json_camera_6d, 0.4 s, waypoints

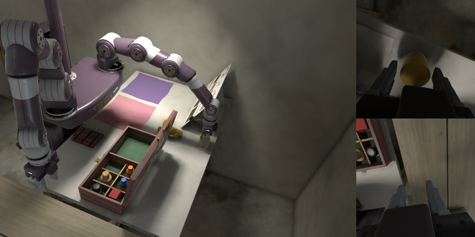R -446 218 924, -11 75 65, -35 59 -73, 42. L 144 109 1442, -10 75 66, -16 64 -75, 72. Base. Camera 1060, 11 -75 -66
{"right": {"position": [-0.446, 0.218, 0.924], "rotation": [0.932, 0.306, -0.195, -0.345, 0.585, -0.734], "gripper": 0.042}, "left": {"position": [0.144, 0.109, 1.442], "rotation": [0.983, 0.175, -0.054, -0.156, 0.642, -0.750], "gripper": 0.072}, "base": [0.000, 0.000, 0.000]}

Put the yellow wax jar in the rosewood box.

{"right": {"position": [-0.446, 0.218, 0.924], "rotation": [0.932, 0.305, -0.194, -0.345, 0.586, -0.733], "gripper": 0.042}, "left": {"position": [0.145, 0.109, 1.442], "rotation": [0.983, 0.175, -0.054, -0.156, 0.643, -0.750], "gripper": 0.058}, "base": [0.000, 0.000, 0.000]}
